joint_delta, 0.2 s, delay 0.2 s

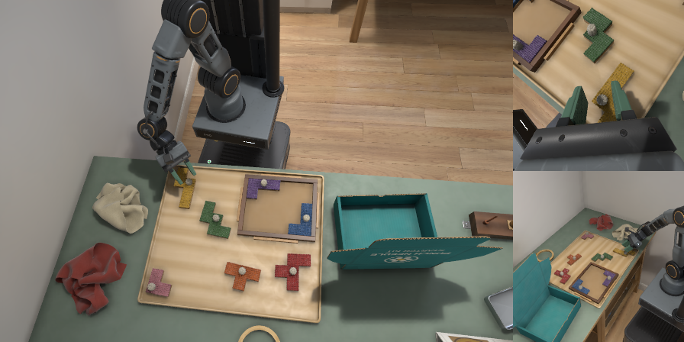R joints 24 5 136 -111 -49 -127, 425 -19 78, 47 56 -68, 77 -64 1, 40. Torso joints 373. Base. Camera 806 371 1066, -41 -15 -90, -23 97 -6

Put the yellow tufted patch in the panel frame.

R498506500501504496500 B500500500
